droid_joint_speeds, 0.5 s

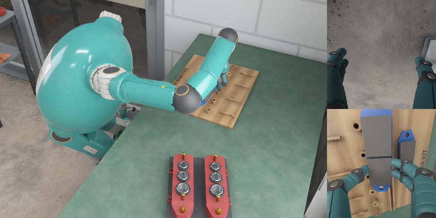R joints 125 74 -67 100 118 -101 -84, 478 -180 935, -17 13 -98, -80 56 21, 39, tips 0 -32 145, 12 25 146, -12 25 146. L joints 11 37 -45 66 -164 26 -46, 85 354 217, 0 0 -100, 0 -100 0, 126, tips 0 75 145, 12 -74 147, -12 -74 147. Torso joints 310. Base. Camera 191 -1252 1812, 7 73 -68, 100 -10 0

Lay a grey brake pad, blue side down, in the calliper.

[0.08, 0.72, -0.01, -0.09, 0.20, -0.13, 0.85, 0.81, 0.000, 0.000, 0.000, 0.000, 0.000, 0.000, 0.000, 0.000, 0.000, 0.01, 0.00, -0.01, -0.01, 0.01, -0.01, 0.00, 0.00, 0.000, 0.000, 0.000, 0.000, 0.000, 0.000, 0.000, 0.000, 0.000, 0.001, 0.000, 0.000, 0.000]
